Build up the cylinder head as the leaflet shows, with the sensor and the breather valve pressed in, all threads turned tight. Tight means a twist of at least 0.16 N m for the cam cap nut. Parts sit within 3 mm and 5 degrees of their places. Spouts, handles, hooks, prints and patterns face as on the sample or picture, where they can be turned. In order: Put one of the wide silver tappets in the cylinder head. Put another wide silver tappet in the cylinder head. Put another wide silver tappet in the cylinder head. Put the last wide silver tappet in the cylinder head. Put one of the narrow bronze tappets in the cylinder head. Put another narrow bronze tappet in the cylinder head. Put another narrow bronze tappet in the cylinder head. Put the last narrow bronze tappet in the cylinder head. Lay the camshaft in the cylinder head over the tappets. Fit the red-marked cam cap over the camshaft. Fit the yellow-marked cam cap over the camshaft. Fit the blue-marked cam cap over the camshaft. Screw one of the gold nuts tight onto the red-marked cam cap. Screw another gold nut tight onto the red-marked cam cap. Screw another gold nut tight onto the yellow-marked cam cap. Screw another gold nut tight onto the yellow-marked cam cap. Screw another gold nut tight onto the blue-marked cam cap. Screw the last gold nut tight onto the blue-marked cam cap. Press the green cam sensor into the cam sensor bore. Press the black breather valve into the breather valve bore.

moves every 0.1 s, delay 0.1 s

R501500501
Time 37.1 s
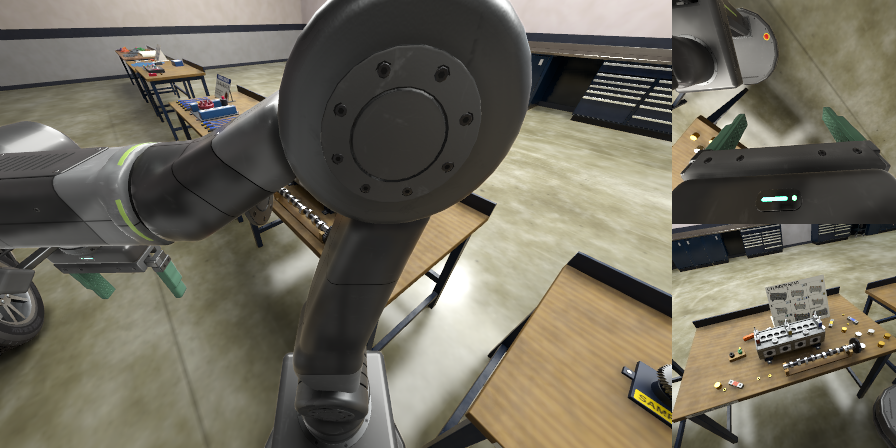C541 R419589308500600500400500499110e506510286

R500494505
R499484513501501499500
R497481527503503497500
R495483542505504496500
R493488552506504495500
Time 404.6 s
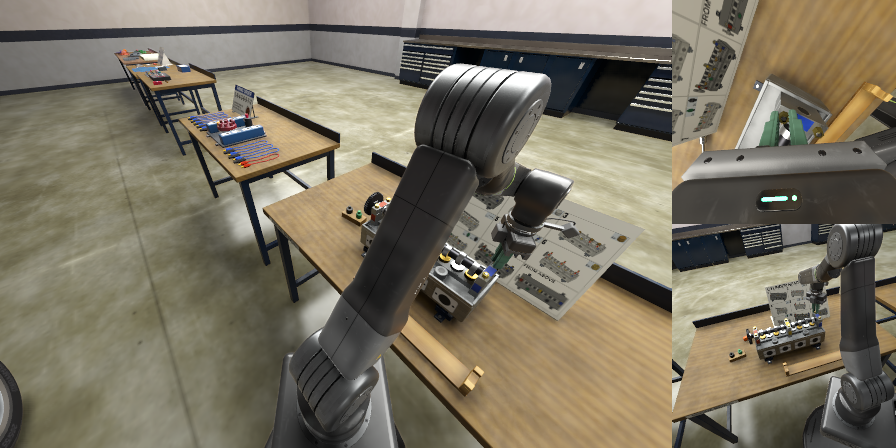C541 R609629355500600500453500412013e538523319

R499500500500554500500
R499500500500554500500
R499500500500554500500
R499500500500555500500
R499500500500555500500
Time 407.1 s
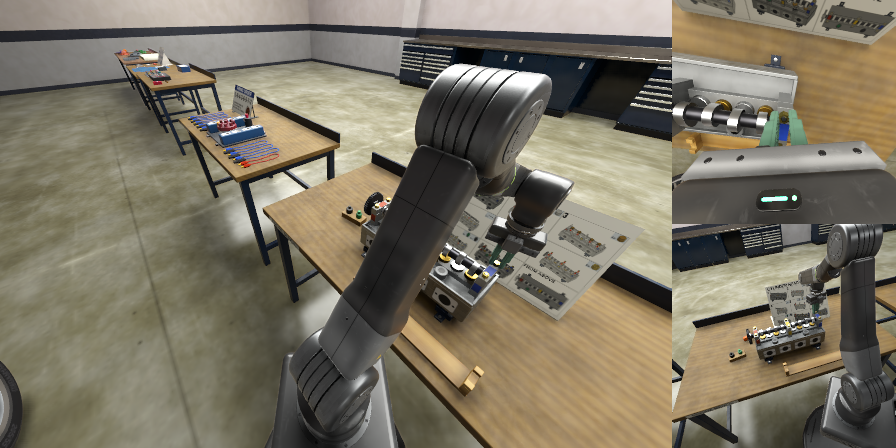C541 R609629355500600500575500434013e538523319

hold
R499500500500500500510
R499500500500500500508
hold
hold
hold
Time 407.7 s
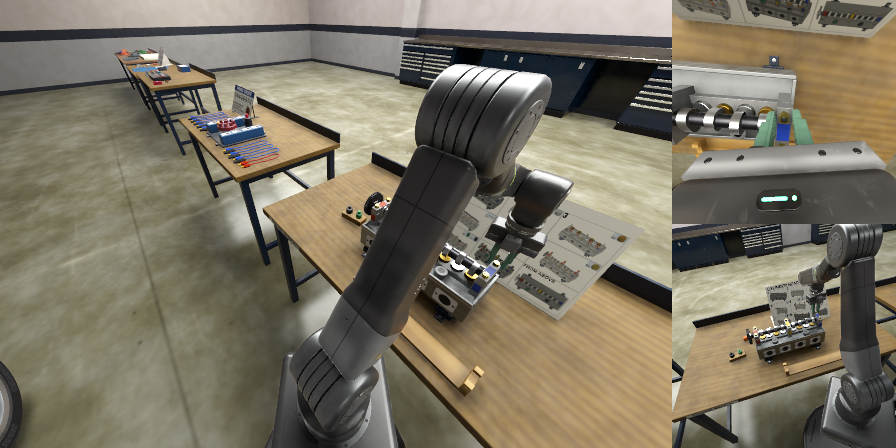C541 R609630355500600500575500434021e538523319

hold
R499499499501498500500
R499499499501491500500
R499499499500483500500
R499499500500476500500
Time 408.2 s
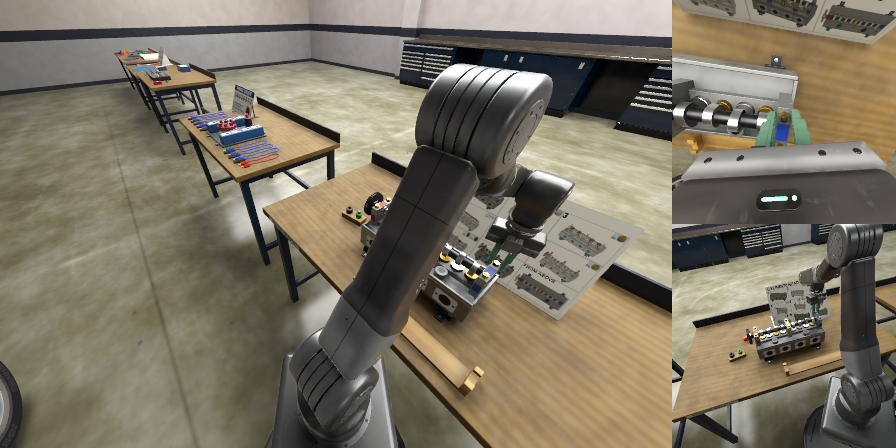C541 R609629355500600501583501444021e538523319

R499499500500468500500
R499499499500458499500
R499500499500449499500
R499500500500446500500
R499499500500446500500
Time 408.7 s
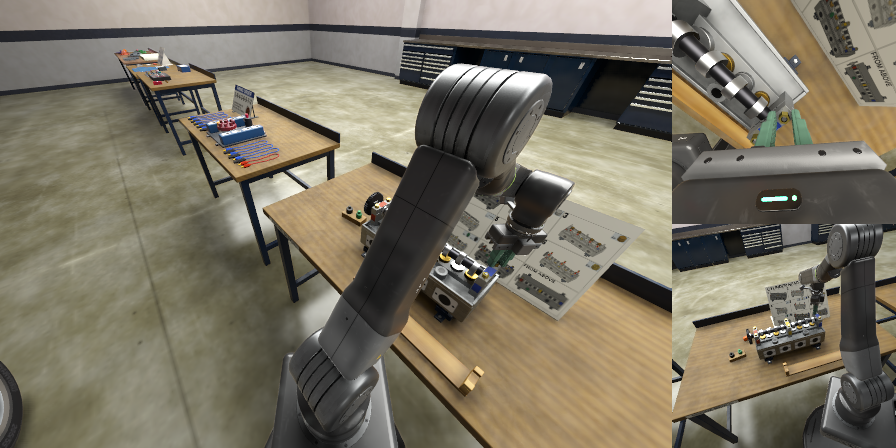C541 R609630355500600501597500524021e538523319

R499499499500445500500
R499499499500445500500
R499499499500446500500
R499499499500446500500
R499499499500445500500
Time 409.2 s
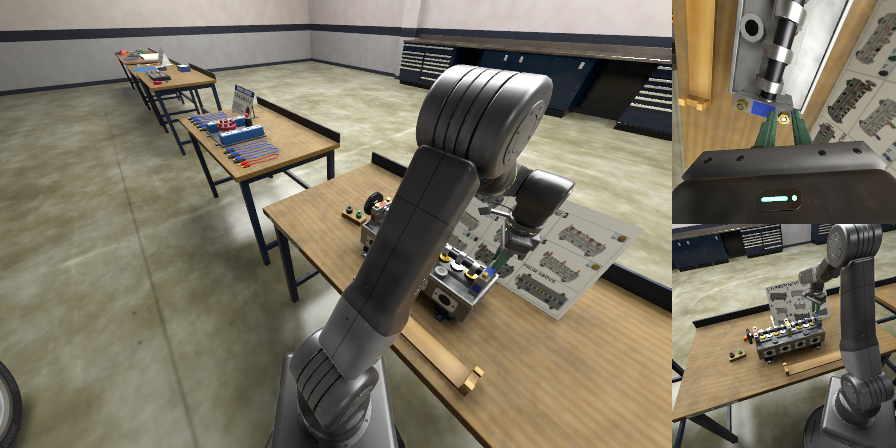C541 R609629355499600500528500596021e538523319

R499500500500445500500
R499500500500445500500
R499499499500446500500
R499499499500446500500
R499499499500445500500
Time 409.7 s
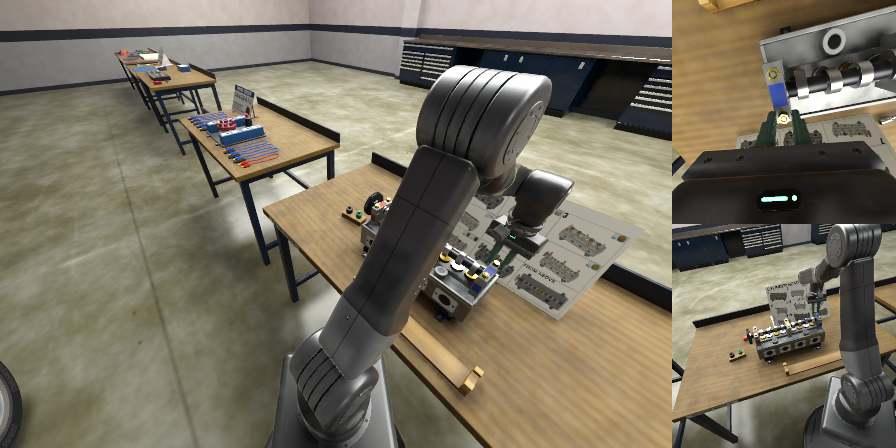C541 R609629355499600499431500573021e538523319

R499500500500445500500
R499499500500446500500
R499499499501446500500
R499499499501445500500
R500499499500445499500
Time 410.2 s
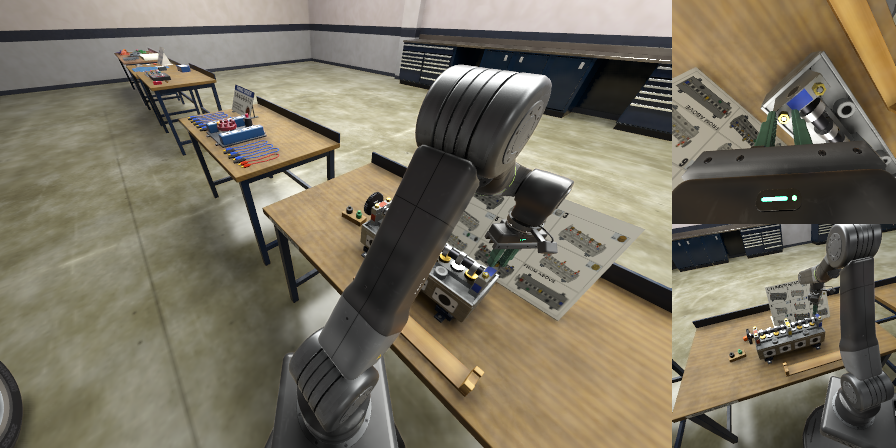C541 R609629355500600499403500477021e538523319

R499499500500445499500
R499500500500446500500
R499500500500448500500
R499499499500456500500
R499499499500467500500
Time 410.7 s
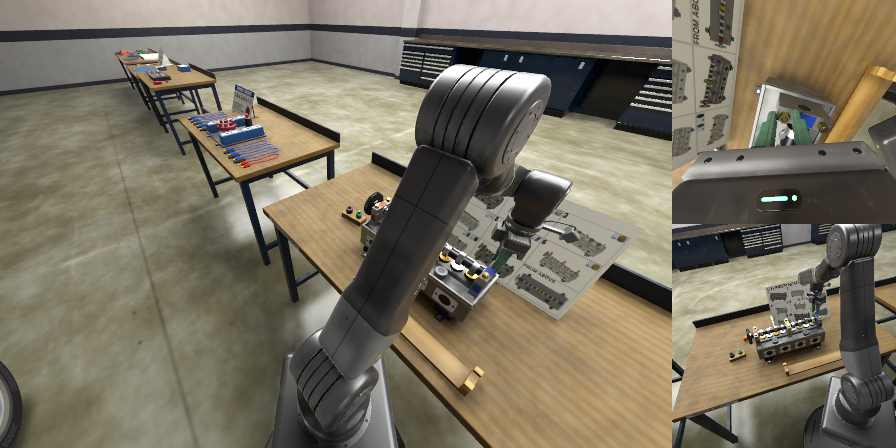C541 R609630355500600500465500406021e538523319

R499499500500482500500
hold
hold
R499499499500500500479
hold
hold
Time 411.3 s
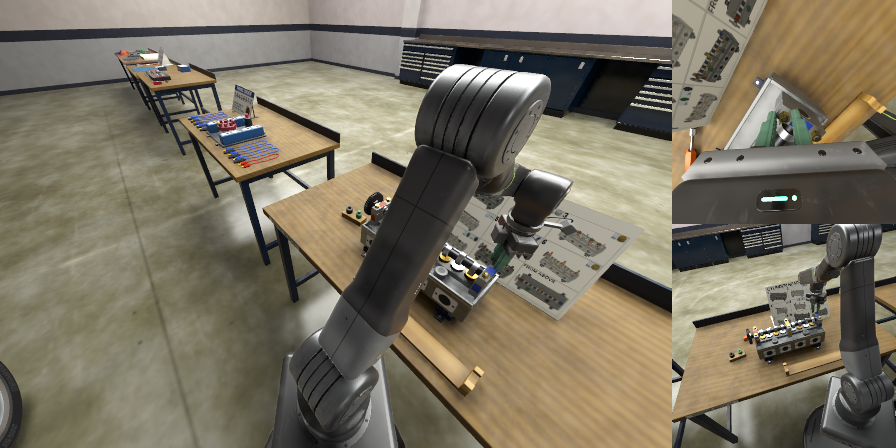C541 R609629355500600500480500402021e538523319

hold
hold
hold
R499500500501504499500
R499500500501519499500
R499500500500535500500
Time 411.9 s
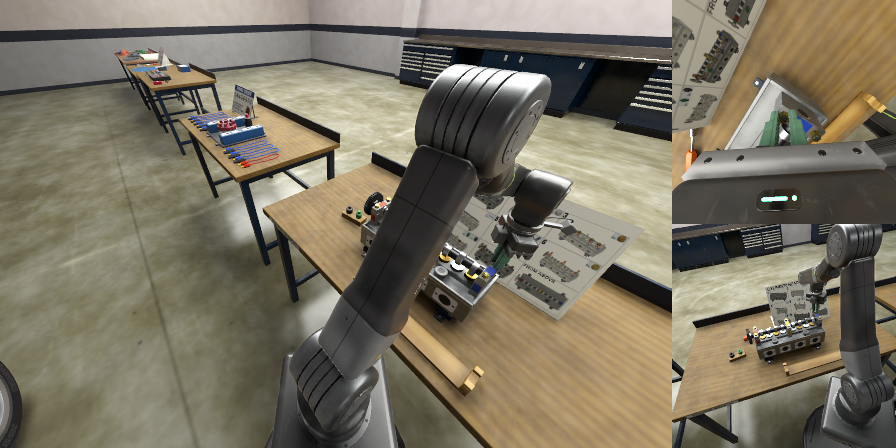C541 R609629355501600500474500403013e537523319

R499500500500546500500
R499500500500552500500
R499500500500554500500
R499500500500555500500
R499500500500555500500
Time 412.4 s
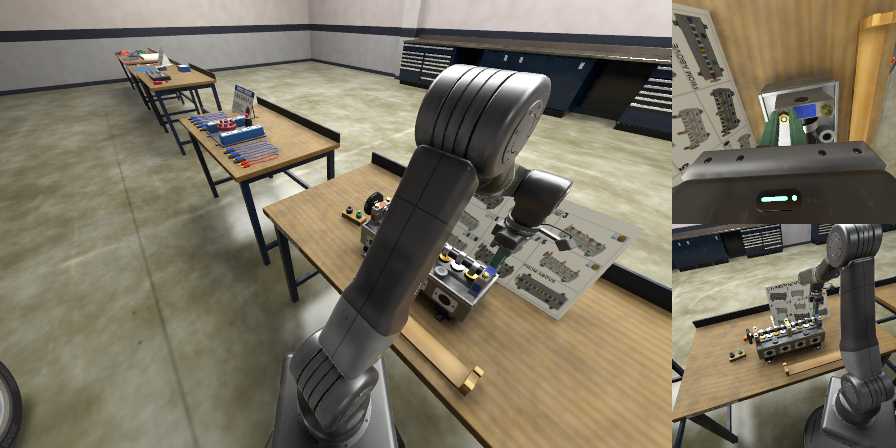C541 R609629355500600499407500463013e538523319

R499500500500554500500
R499500500500554500500
R499500500500555500500
R499500500500555500500
R499500500500555500500
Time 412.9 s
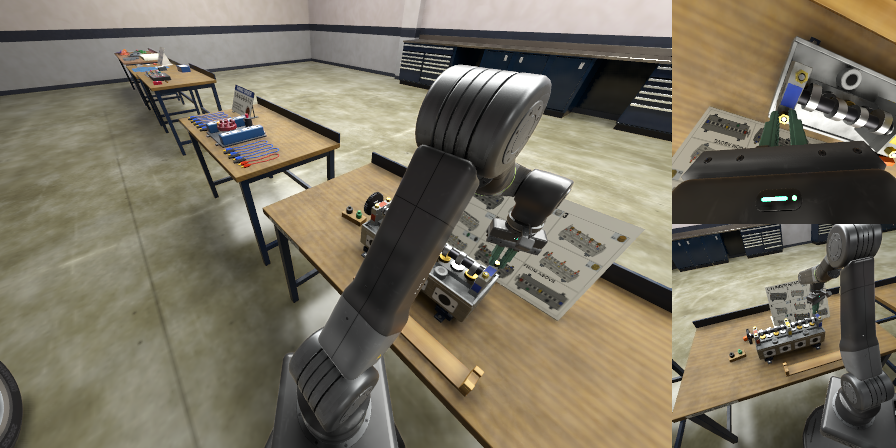C541 R609630355500600499421500562013e538523319

R499500500500555500500
R499500500500554500500
R499500500500554500500
R499500500500555500500
R499500500500555500500
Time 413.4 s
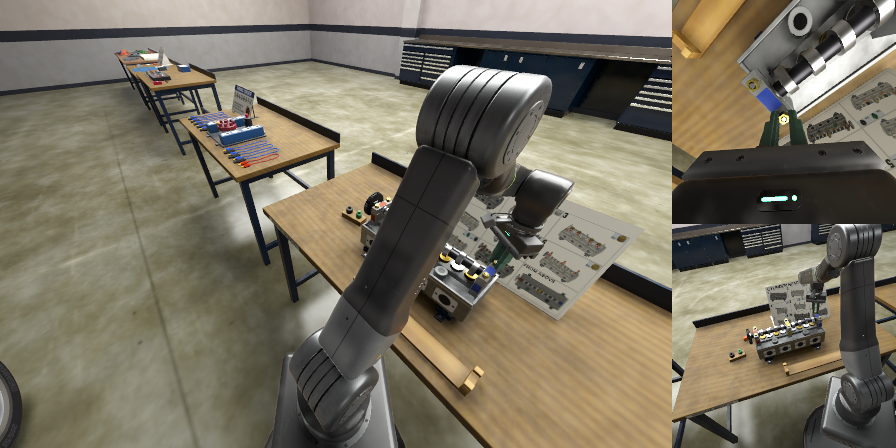C541 R609630355499600500514500599013e538523319

R499500500500554500500
R499500500500554500500
R499500500500555500500
R499500500500555500500
R499500500500555500500
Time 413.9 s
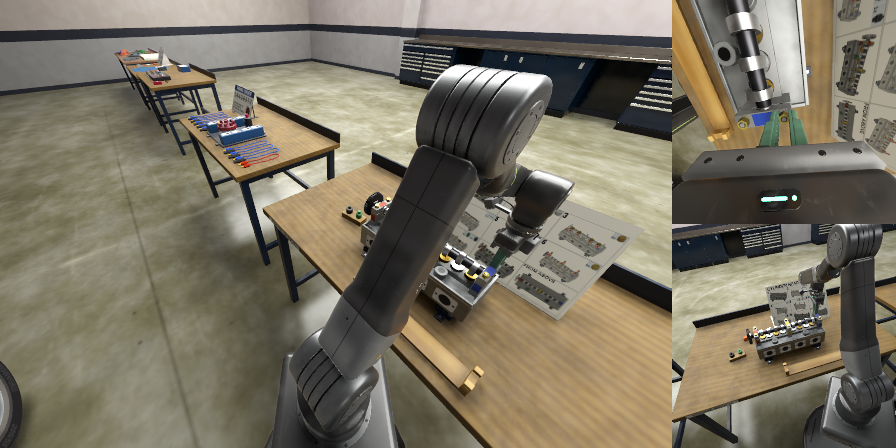C541 R609630355500600500593500538013e538523319

R499500500500554500500
R499500500500553500500
R499500500500548500500
R499500500500539500500
R499500500500522500500
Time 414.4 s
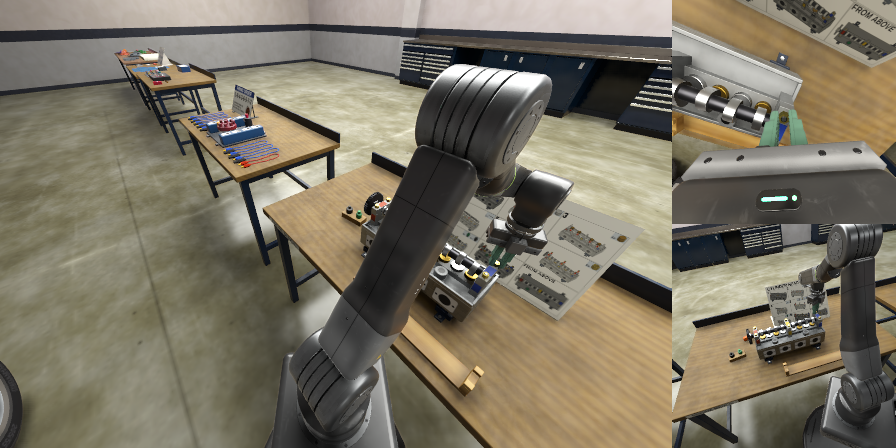C541 R609630355500600500584500445013e538523319

R499500500500507500500
hold
hold
R499500500500500500510
R499500500500500500508
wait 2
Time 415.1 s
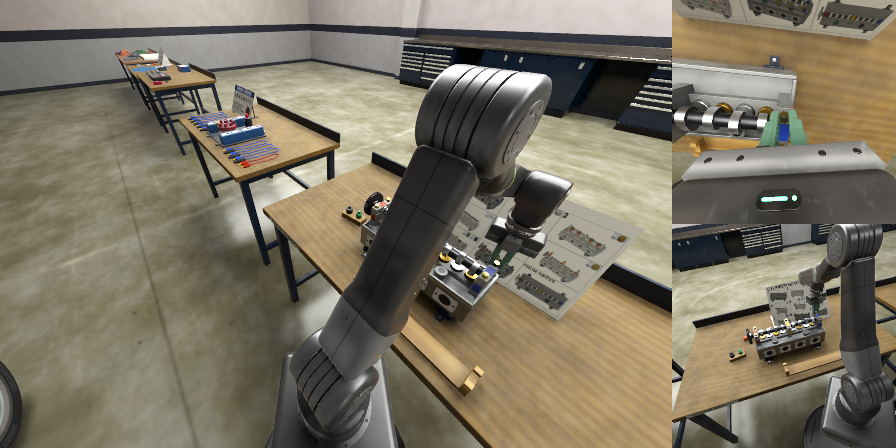C541 R609630355500600500576500435017e538523319

hold
hold
R499499499500498500500
R499499499500491500500
R500499500500484500500
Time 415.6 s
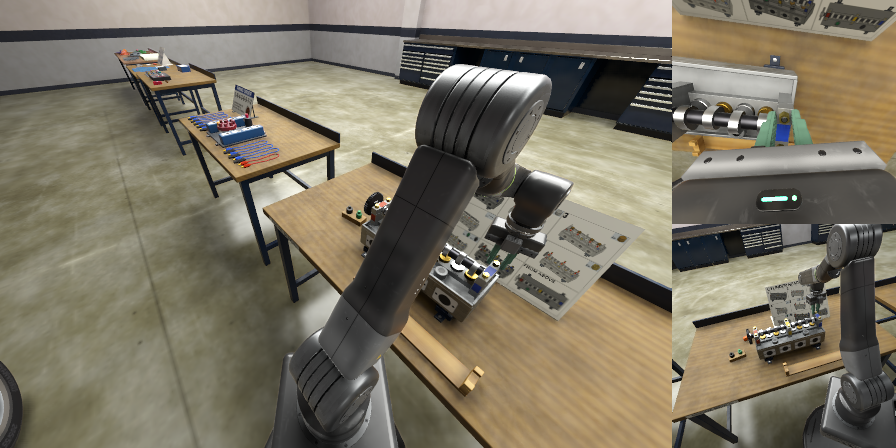C541 R609630355500600500580500440021e538523319

R499499500501476500500
R499499499501468500500
R499499499500458500500
R499499500500449500500
R499500500500446500500
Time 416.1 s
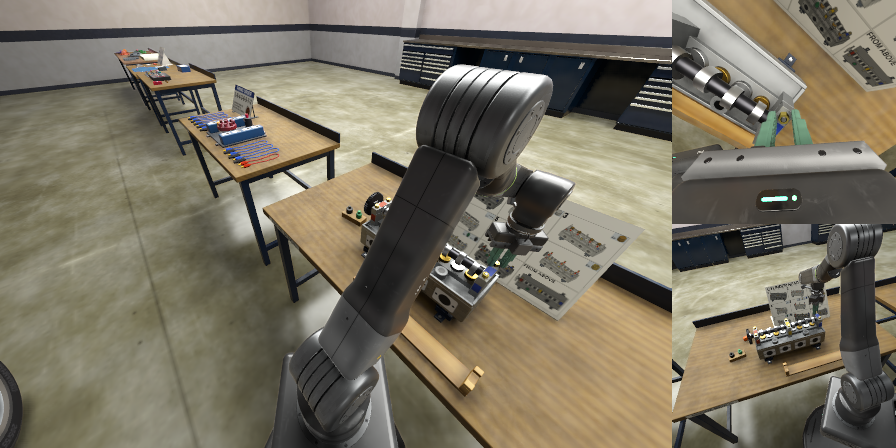C541 R609630355499600501600501505021e538523319

R499500499500446499500
R499499499500445499500
R498499499500445500500
R499499499500446500500
R499499499500446500500
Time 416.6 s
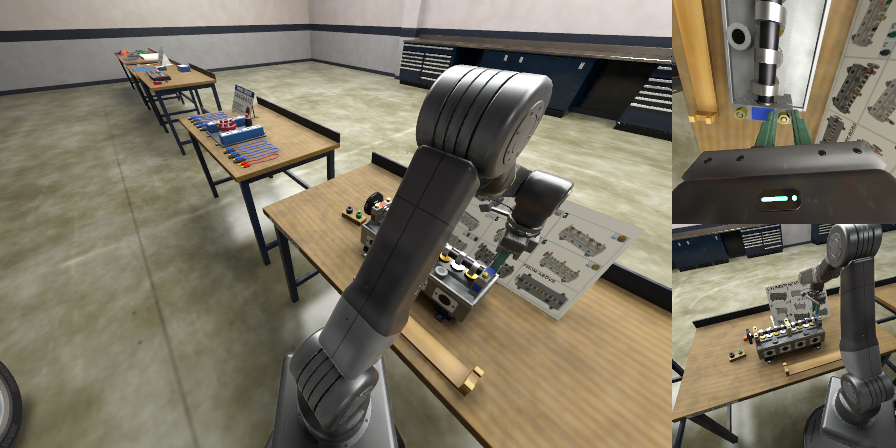C541 R609630355499600500546500589021e538523319

R499499499500445500500
R499500500500445500500
R499500500500445500500
R499499499500446500500
R499499499500446500500
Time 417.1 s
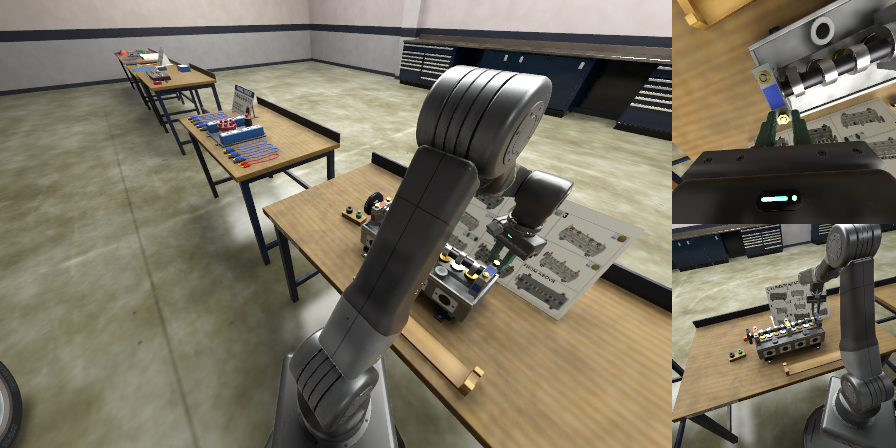C541 R609630355499600500446500584021e538523319

R499499499500445500500
R499499500500445500500
R499499500500446500500
R499500499500446499500
R499500499500445499500
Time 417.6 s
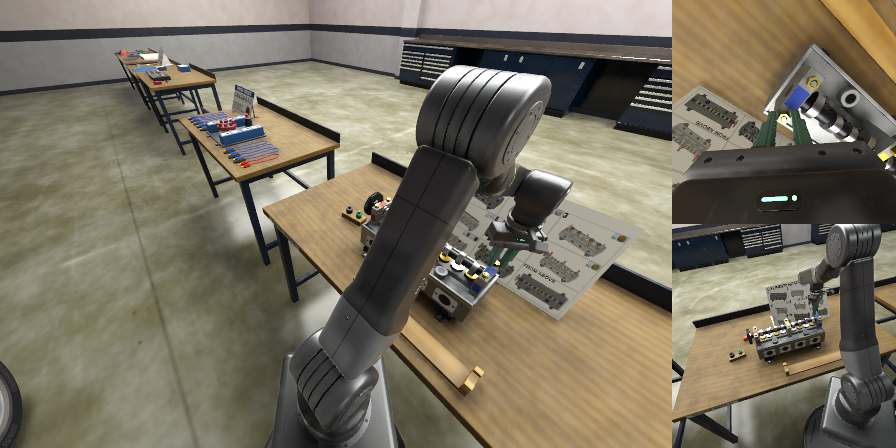C541 R609630355500600499400500496021e538523319

R499499500500445500500
R500499500500446500500
R500499499500446500500
R499499499500447500500
R499499500500455500500
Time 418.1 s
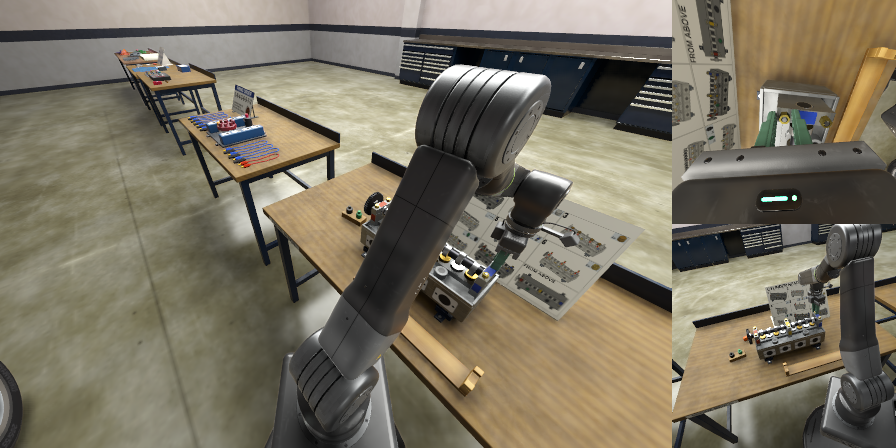C541 R609630355501600499452500412021e538523319

R499499500500467500500
R499499499501482500500
hold
hold
R499500500500501500479
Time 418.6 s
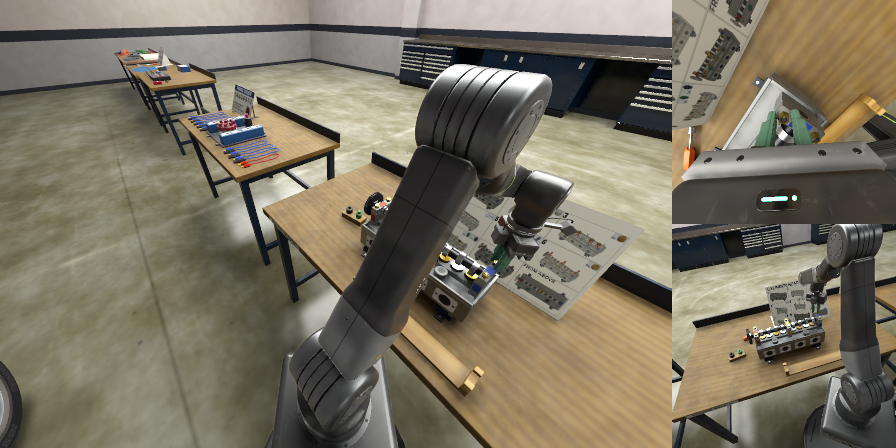C541 R609630355500600500482500402021e538523319

hold
hold
hold
R499499500500504499500
R499499500500519500500
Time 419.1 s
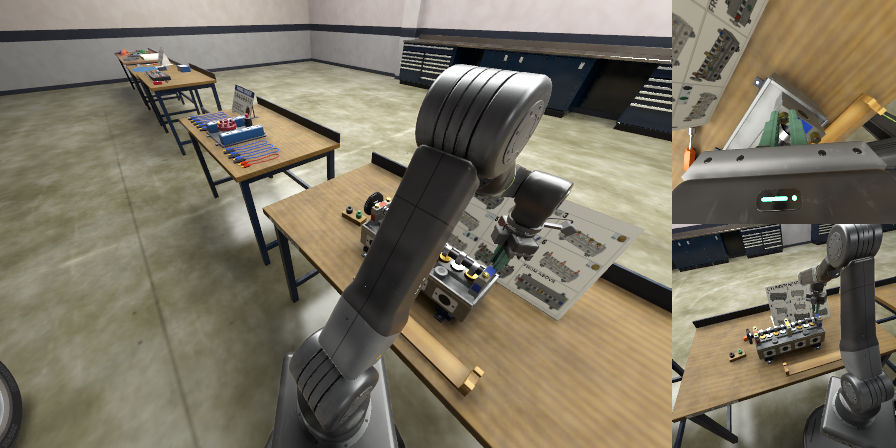C541 R609630355501600500479500402013e538523319

R499499500500536500500
R499499500500547500500
R499499500500552500500
R499499500500554500500
R499499500500556500500
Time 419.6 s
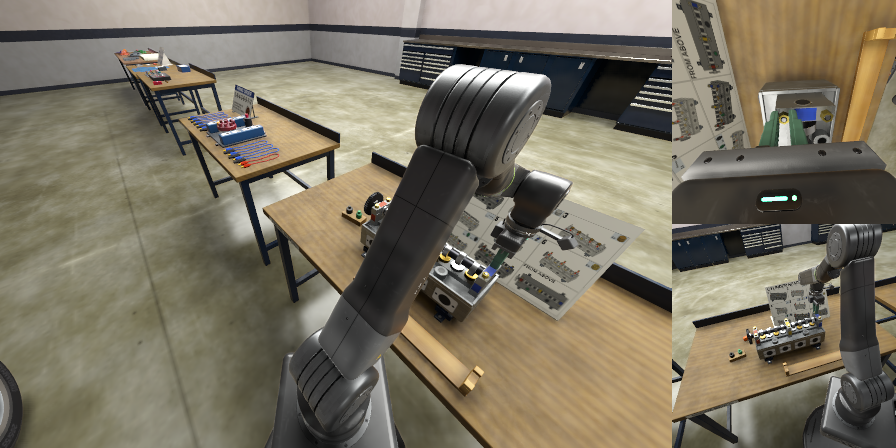C541 R609630355500600499413500452015e538523319

R499499500500556500500
R499499500500556500500
R499500499500556500500
R499500499500555500500
R499500499500555500500
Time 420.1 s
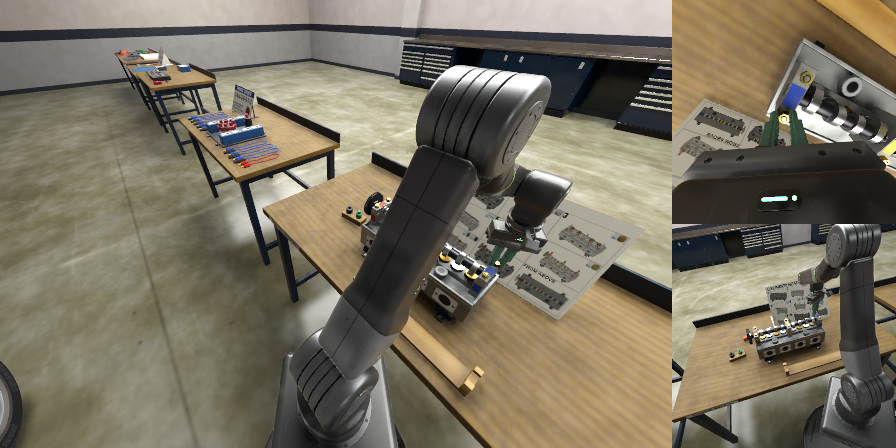C541 R609630355500600499415500552015e538523319

R499500499500556500500
R499500499500555500500
R499500500500555500500
R499500500500556500500
R498500500500555500500
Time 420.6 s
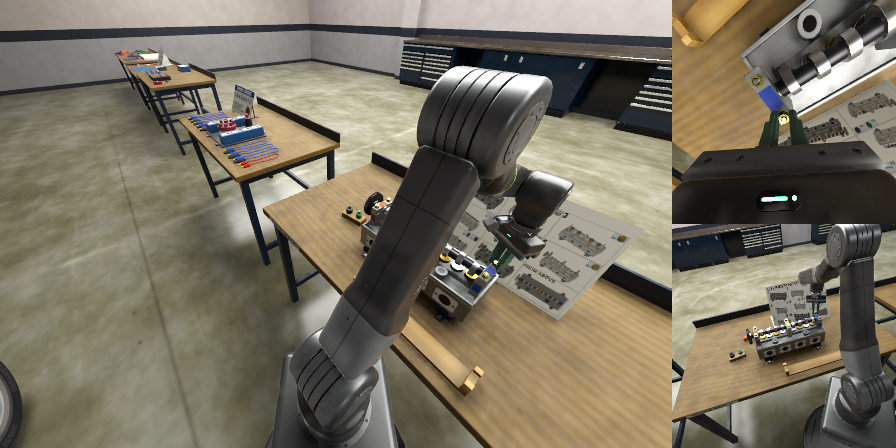C541 R609630355499600500503500600015e538523319

R498500500500555500500
R499500500500555500500
R500500500500555500500
R499500500500555500500
R499499500500555499500
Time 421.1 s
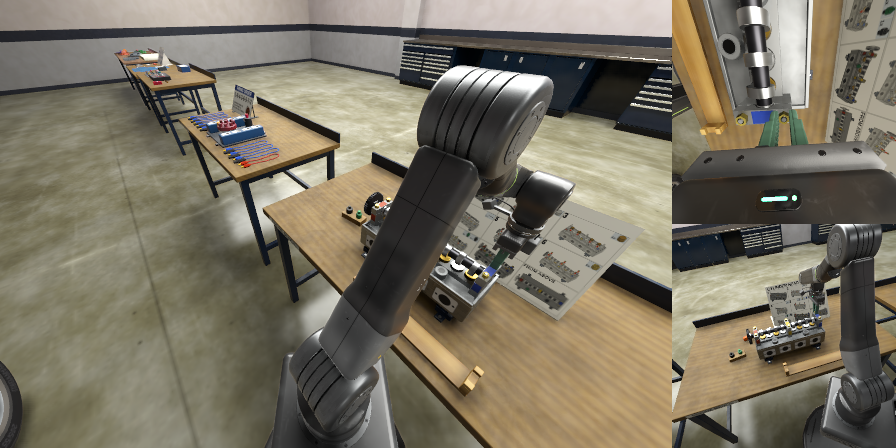C541 R609630355499600501587500548015e538523319

R499499500500556500500
R499500500500556500500
R499500499500554500500
R499500500500549500500
R499500500500540500500
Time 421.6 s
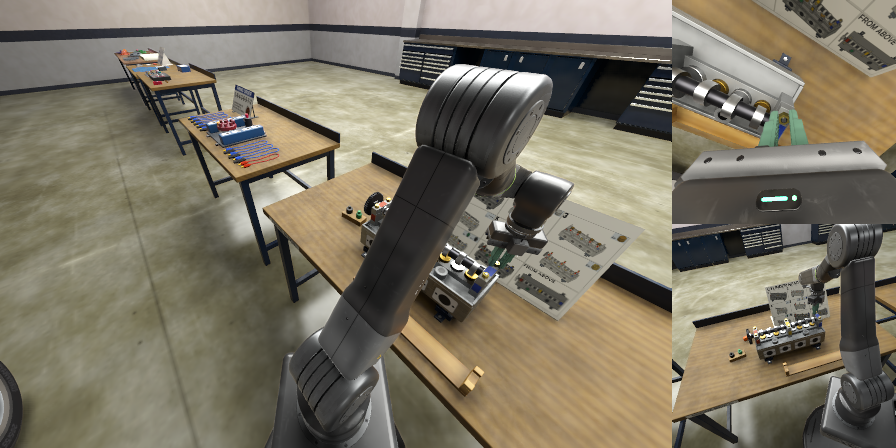C541 R609630355500600501588500452015e538523319

R499499499500523500500
R499499499
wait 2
R499499499500501500500
R499499499500501500510
R499499499500501500508
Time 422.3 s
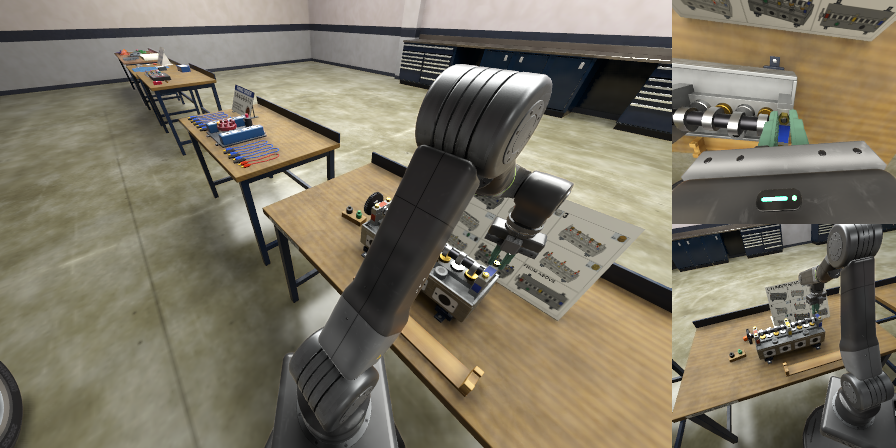C541 R609630355501600501576500435015e538523319

hold
hold
R499500500
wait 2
R499497500
R497487502500499500500
